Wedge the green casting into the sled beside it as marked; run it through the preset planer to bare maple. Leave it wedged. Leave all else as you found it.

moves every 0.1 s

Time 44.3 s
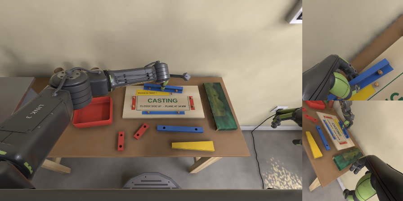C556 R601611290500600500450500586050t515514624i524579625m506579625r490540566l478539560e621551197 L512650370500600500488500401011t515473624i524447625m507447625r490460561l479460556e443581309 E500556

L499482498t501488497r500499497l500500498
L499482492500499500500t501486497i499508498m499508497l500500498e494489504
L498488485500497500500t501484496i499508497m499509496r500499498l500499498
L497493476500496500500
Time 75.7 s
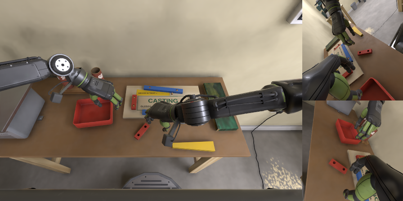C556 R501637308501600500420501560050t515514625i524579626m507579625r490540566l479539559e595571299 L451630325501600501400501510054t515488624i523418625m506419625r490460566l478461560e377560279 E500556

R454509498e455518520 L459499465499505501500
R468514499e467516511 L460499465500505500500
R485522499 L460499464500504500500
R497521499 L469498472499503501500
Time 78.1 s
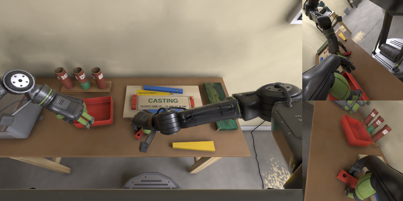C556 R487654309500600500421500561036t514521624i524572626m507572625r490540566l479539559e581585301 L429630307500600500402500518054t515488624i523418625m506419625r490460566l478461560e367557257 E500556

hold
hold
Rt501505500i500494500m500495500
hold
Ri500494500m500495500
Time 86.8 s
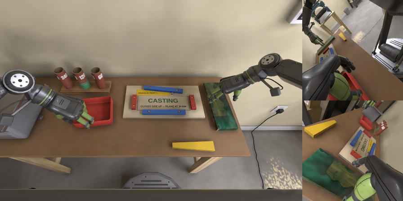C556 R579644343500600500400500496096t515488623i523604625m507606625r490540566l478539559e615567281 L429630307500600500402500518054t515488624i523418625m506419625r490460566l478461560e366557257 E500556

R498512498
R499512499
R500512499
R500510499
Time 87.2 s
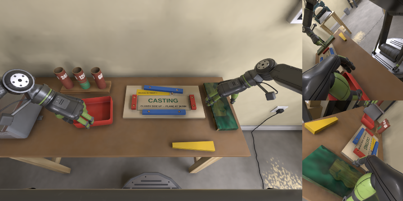C556 R579650343500600500400500496096t515488623i523604625m507606625r490540566l478539559e614568282 L429630307500600500402500518054t515488624i523418625m506419625r490460566l478461560e366557257 E500556

hold
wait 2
R500499499
Rt500503501i500497501m500496500
Rt500505501i500495500m500495500
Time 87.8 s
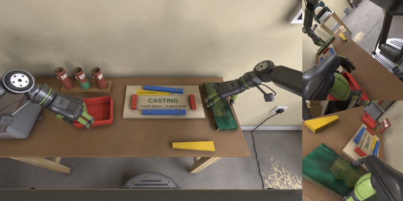C556 R579651343500600500400500496096t515488623i523604625m507605625r490540566l478539559e613569282 L429630307500600500402500518054t515488624i523418625m506419625r490460566l478461560e366557257 E500556

Ri500496500m500495500
Rt500506501i500499500m500495500
Rt500506500i500505499m500495500
Rt500501500m500495500
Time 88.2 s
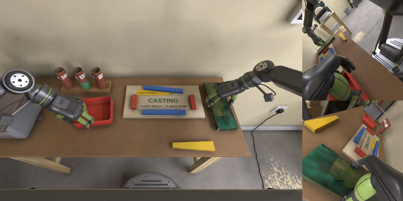C556 R579651343500600500400500496090t515494624i523599626m506598625r490540566l478539559e613569282 L429630307500600500402500518054t515488624i523418625m506419625r490460566l478461560e366557257 E500556

Rm500495500
Rt500506501i500501500m500497500
Rt501521502i500493502m500491500r500500498l501500499
Rt501535500i500485503m500484499r500500497l501500497
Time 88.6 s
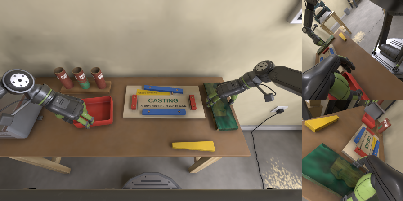C556 R579651343500600500400500496087t515497625i523600626m506597625r490540565l479539559e613569282 L429630307500600500402500518054t515488624i523418625m506419625r490460566l478461560e366557257 E500556

R500498499t502540499i499483503m499480499
R499489499t502539498m499479499r500500497
R499478499r500500497l500500498
R499470500m500478498l500500498
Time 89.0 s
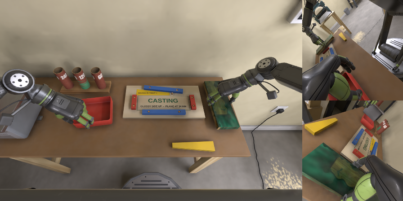C556 R578646342500600500400500496085t515498625i523599626m506597625r490540561l479540556e614567281 L429630307500600500402500518054t515488624i523418625m506419625r490460566l478461560e366557256 E500556

R497468499t501538498r500500497l500501498
R492471499500502500500
R487477500500506500500r500501497l500501498e504488497
R480485501500514500500e505490495
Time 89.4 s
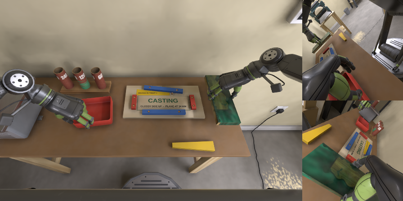C556 R574636343500600500400500503085t515498625i523599626m506597625r490540558l479541553e617563279 L429630307500600500402500518054t515488624i523418625m506419625r490460566l478461560e366557257 E500556

R473491501500521500500e506491492
R467495500500525500500r499501498l500501498e504494495
R464495500501526500500e502492498
R463497500501525501500e498488505
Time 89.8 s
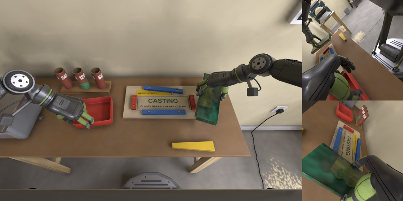C556 R560636343501600500408501538085t515498625i523599626m506597625r490541556l478542551e619559277 L429630307500600500402500518054t515488624i523418625m506419625r490460566l478461560e366557257 E500556

R464497500501524501500r500502499e495488509
R467497500500523501500e492487513
R469496500500521501500e490490514
R472497499500519501500e490499513
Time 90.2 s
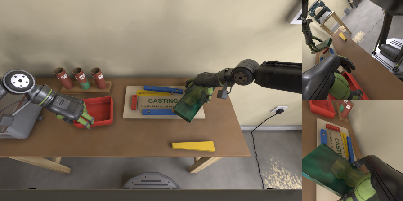C556 R547636343501600500424501565085t515498625i523599626m506597625r490543556l478542551e616554282 L429630307500600500402500518054t515488624i523418625m506419625r490460566l478461560e366557257 E500556

R470497499500520501500e490512512 Le500498501
R468498500500523501500e488521513
R465497501500525501500
R464498501500526500500t500538497
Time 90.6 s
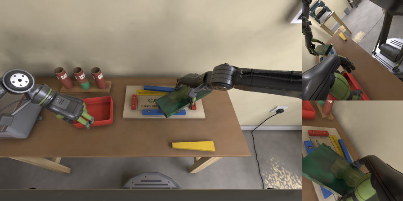C556 R532635344500600499450501587085t515498625i523599626m506597625r490543556l478542551e610561288 L429630307500600500402500518054t515488624i523418625m506419625r490460566l478461560e366556257 E500556

R462496502501526500500
R462497501501526501500
R463498500501526501500
R467501500500526500500
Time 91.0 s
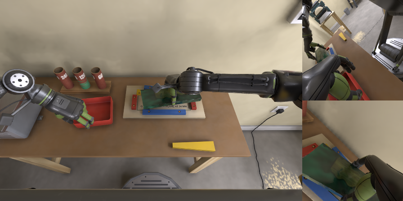C556 R517635344500600500487500599085t515499625i523599626m506597625r490543556l478542551e596569299 L429630307500600500402500518054t515488624i523418625m506419625r490460566l478461560e367556257 E500556

R476506500500519500500e463512518
R488511499e479509508
R498510499e494506501
Re498503500
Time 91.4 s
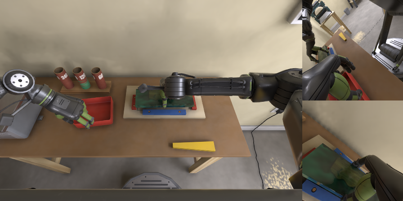C556 R512640344500600500499500600085t515499625i523599626m506597625r490543556l478542551e586574303 L430630307500600500402500518054t515488624i523418625m506419625r490460566l478461560e367556257 E500556

hold
hold
R500498499500501499500
R500502501501502496500
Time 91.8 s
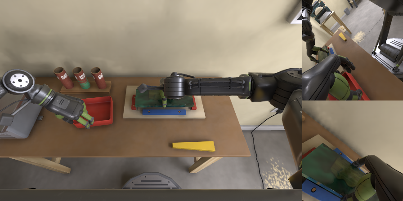C556 R512640345501600500500500600085t514499625i523599626m506597625r490543556l478542551e585574303 L429630307500600500402500518054t515488624i523418625m506419625r490460566l478461560e367556257 E500556

R501506502502502493500
R502508501501501494500
R501508500
R499505498
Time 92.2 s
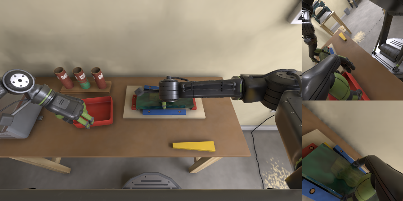C556 R512645345508600501501499600085t514499625i523599626m506597625r490543556l478542551e581576304 L429630307500600500402500518054t515488624i523418625m506419625r490460566l478461560e367556257 E500556

R497502497500500501500
R499501497501500502500
R501502499501500503500
R502504499500500504500
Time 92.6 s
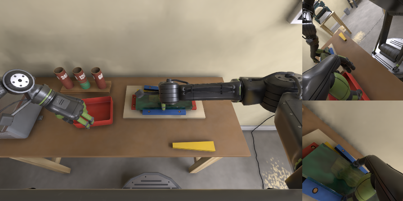C556 R511646345505600501501499600085t514499625i523599626m506597625r490543556l478542551e582578304 L429630307500600500402500518054t515488624i523418625m506419625r490460566l478461560e367556257 E500556

R502504499500500504500
hold
hold
R501500499t502528500i500489502m500483499
Rt500509501i500496501m500494500
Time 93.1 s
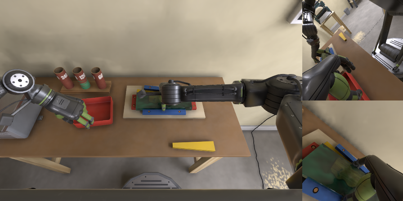C556 R511648345502600501501499600085t514498624i523599626m506597625r490543556l478542551e583579303 L429630307500600500402500518054t515488624i523418625m506419625r490460566l478461560e367556257 E500556

Rt500499500i500501500m500501500
R501499499t500497500i500502499m500503500
Rt500496500m500505500
Rt501492499i500504499m500508500r500498504l500498504
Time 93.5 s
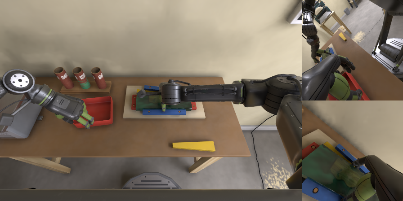C556 R511648345502600501501499600091t514495624i523600626m506601625r490543556l478542551e583579303 L429630307500600500402500518054t515488624i523418625m506419625r490460566l478461560e367557257 E500556

Rt501491498i500504499m500506500l500499503
Rt501494498i500504499r500498507l501498506
Rt501499500l501500503
Rr500500504l500500503
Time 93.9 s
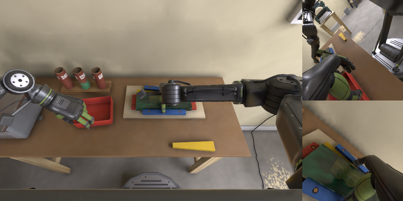C556 R511648345502600501501499600096t515487623i523605624m506606625r490541562l479540556e583579303 L429630307500600500402500518054t515488624i523418625m506419625r490460566l478461560e367557257 E500556

Rr500500502l500500502
Rr500500502
Rr500500502
Rl501500501
R501497499 L504499498500501500500
R501488499e501491503 L523501496500509500500
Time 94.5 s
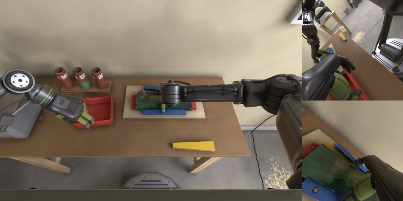C556 R512648345502600501501499600096t515488623i523606624m506606625r490541565l479540559e583579303 L430630307500600500402500518054t515488624i523418625m506419625r490460566l478461560e367557257 E500556

R502479499l500499501 L543503493500517500500
R509478498500497500500 L553504492500521500500
R517480497499491500500 L554503492500522500500
R530485495499481500500 L554503491501522500500
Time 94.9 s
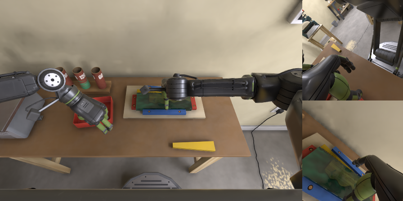C556 R515639344502600501495499600096t515488623i523606624m506606625r490541566l479539560e589573302 L450632304500600499411501546054t515488624i523418625m506419625r490460566l478461560e375560275 E500556

R541489492500471500500e552476471 L553503491501521500500e536506548
R548492490500467500500e554472464 L553503490500522500500e543506548
R549493490499467500500 L552503491500521500500e546508543
R544494491499470500500 L545504492500518500500e544508535
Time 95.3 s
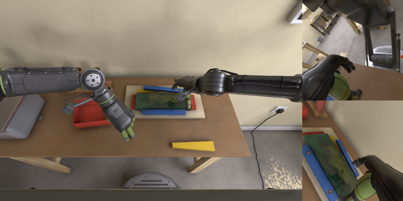C556 R533636341502600501452500588096t515488623i523606624m506606625r490541566l479539560e609562288 L472634301500600500430500571054t515488624i523418625m506419625r490460566l478461560e392563295 E500556

R537494494500475500500 L538503494500516500500
R532496494500478500500e515475483 L533502494500515500500
R530496495500480500500 L531502494501513499500
R528495496500481499500e509494485 L528502495501512499500
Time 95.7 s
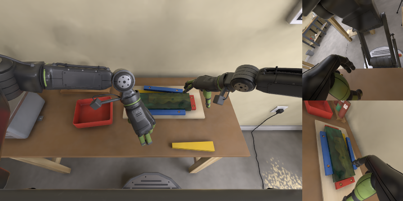C556 R548635339501600501425500566096t515488623i523606624m506606625r490541566l479539560e617552279 L488636298500600500448500585054t515488624i523418625m506419625r490460566l478461560e409566305 E500556

R526496495499482499500e511508482 L527502495500511499500
R528496493499480500500e510515482 L530501495500512500500
R534495492499476500500e509517482 L536502494500515500500
R539495492499472500500 L541503493500517500500
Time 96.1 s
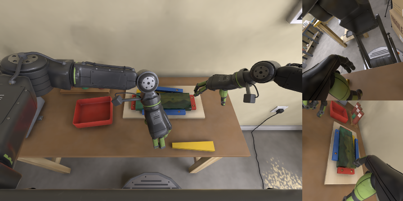C556 R561633337501600500409500541096t515488623i523606624m506606625r490541566l479539560e622557271 L502637297500600500466500594054t515488624i523418625m506419625r490460566l478461560e426568310 E500556

R543494491499469500500 L546503492500519500500
R543493491500468500500 L548504492501521500500
R529494494500478500500 L544507492501519499500e561518492
R510497497 L536511493500516499500e549526485
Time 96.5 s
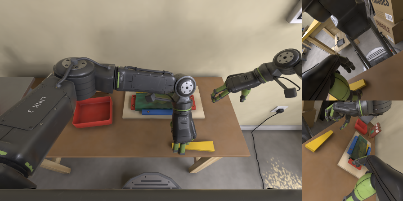C556 R577630334499600500400499502096t515488623i523606624m506606625r490541566l479539560e622559269 L521639294500600500494500600054t515488624i523418625m506419625r490460566l478461560e451574310 E500556

L521519495500510500500e533527484
L507523498e516524487
L500516499e505516492
L499505499
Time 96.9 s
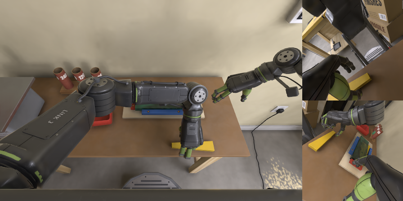C556 R578630334500600500400500501096t515488623i523606624m506606625r490541566l479539560e622559269 L527647293500600499503501600054t515488624i523418625m506419625r490460566l478461560e460584305 E500556

hold
hold
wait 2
R498498499 L498499500
R497498499 L497499500
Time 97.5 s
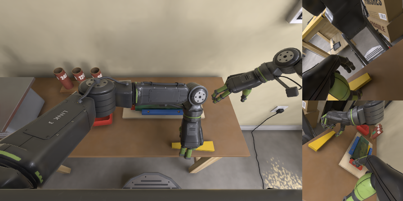C556 R578630334500600500400500501096t515488623i523606624m506606625r490541566l479539560e622559270 L527648293500600500503500600054t515488624i523418625m506419625r490460566l478461560e460584305 E500556

hold
hold
hold
B500497500
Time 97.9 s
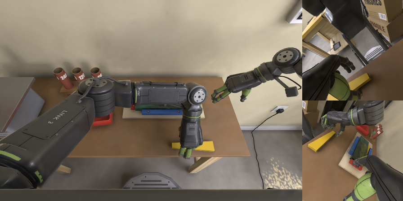C556 R577630334500600500400500501096t515488623i523606624m506606625r490541566l479539560e622559270 L527648293500600500503500600054t515488624i523418625m506419625r490460566l478461560e460584305 E500556

B500488500
B500476500
B500464499
B500457499
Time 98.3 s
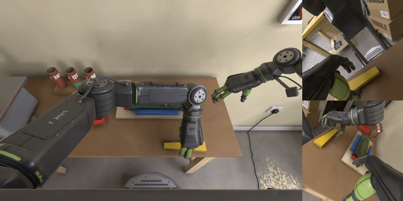C556 R578630334500600500400500501096t515488623i523606624m506606625r490541566l479539560e621559270 L528648293500600500503500600054t515488624i523418625m506419625r490460566l478461560e460584305 E500556

B500455499
B500459500
B500468500
B500481500
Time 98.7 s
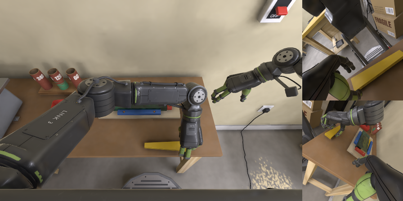C556 R576631334499600500400499501096t515488623i523606624m506606625r490541566l479539560e618559270 L526648293499600500503500600054t515488624i523418625m506419625r490460566l478461560e456584305 E500556

hold
L495499499
hold
hold
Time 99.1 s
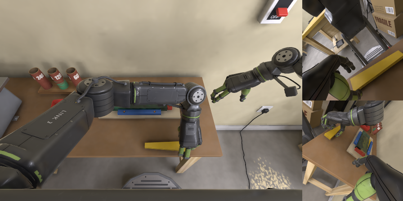C556 R577630334500600500400500501096t515488623i523606624m506606625r490541566l479539560e623559270 L527648293500600500503500600054t515488624i523418625m506419625r490460566l478461560e460584305 E500556

hold
hold
hold
hold
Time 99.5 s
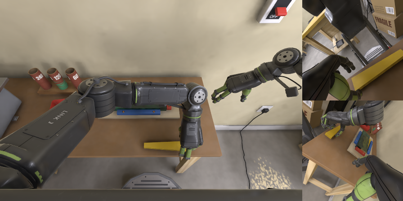C556 R577631334500600500400500501096t515488623i523606624m506606625r490541566l479539560e621559270 L527648293500600500503500600054t515488624i523418625m506419625r490460566l478461560e460584305 E500556

hold
hold
L496504500e499508497
L494510501500499500500e496514494
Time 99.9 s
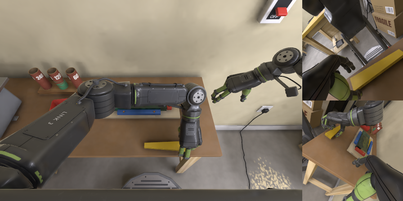C556 R577630334500600500400500501096t515488623i523606624m506606625r490541566l479539560e622559270 L526649293500600500502500600054t515488624i523418625m506419625r490460566l478461560e460585304 E500556

L495514500e497514493
L498513499e501512493
L499508498e502508495
L499502499501500500500e502503498
